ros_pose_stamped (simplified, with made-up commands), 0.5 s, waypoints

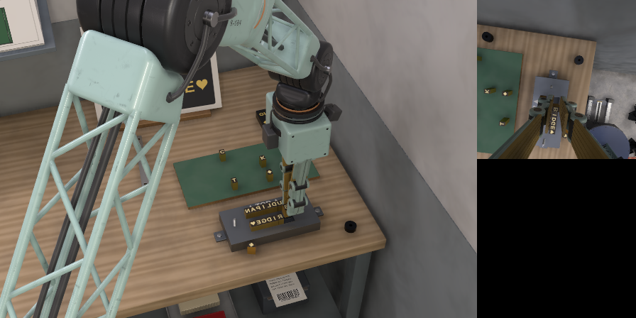R 806 89 78, 0 -1 -100, -59 -80 1, 15. Base. Camera 30 -366 1077, 57 43 -70, 59 -81 -1
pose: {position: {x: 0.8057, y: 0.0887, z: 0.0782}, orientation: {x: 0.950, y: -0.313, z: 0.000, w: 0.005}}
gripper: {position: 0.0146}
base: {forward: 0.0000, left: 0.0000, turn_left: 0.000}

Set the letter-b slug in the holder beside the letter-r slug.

pose: {position: {x: 0.8043, y: 0.0895, z: 0.0576}, orientation: {x: 0.950, y: -0.312, z: -0.003, w: 0.009}}
gripper: {position: 0.0000}
